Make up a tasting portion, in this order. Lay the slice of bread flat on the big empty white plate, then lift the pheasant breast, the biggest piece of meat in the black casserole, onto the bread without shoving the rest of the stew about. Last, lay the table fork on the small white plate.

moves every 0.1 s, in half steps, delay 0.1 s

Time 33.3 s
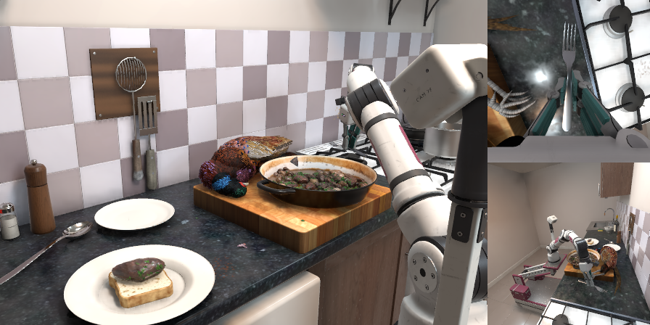C517 R584584595498594533587486547010e573537489

R435420458497482500500
R426428452497484500500
R420438449497484500500
R420446449497482500500
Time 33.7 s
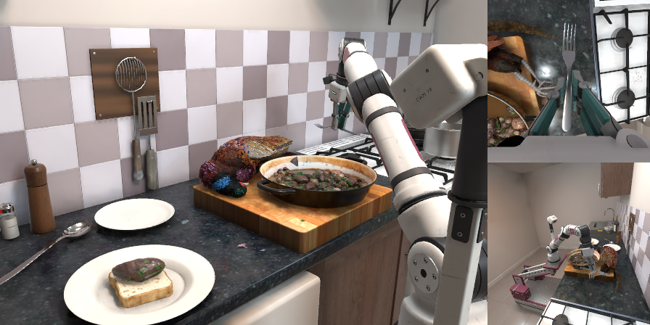C517 R571567587494595531580486558010e570531483

R418454448499482498500
R415458443499484498500e458476461
R413464444497484500500
R411472443497482500500
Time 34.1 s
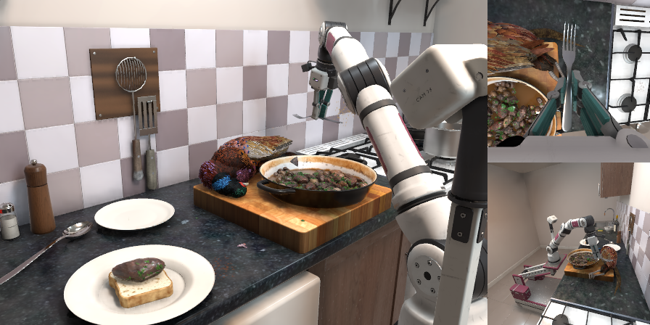C517 R553557576491595529572486568010e563525474

R411478441497482500500
R411484441497482500500
R408490443497482500500
R409492442500484500500
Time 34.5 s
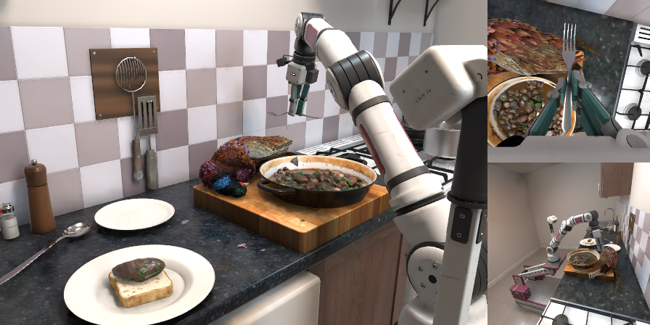C517 R533553563488596526562487577010e556521465

R408494440500484500500
R411494441498482501500
R409498442498482501500
R407496441498482501500
